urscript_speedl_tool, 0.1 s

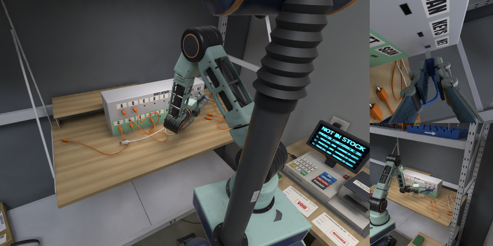R 102 460 929, 46 0 89, 1 -100 -1, 12. Camera 583, 2 56 83, 100 -4 0

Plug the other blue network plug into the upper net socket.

speedl(in_tool([0.029, 0.002, 0.014, 0.00, 0.00, 0.00]), a=5)
rq_move(255)
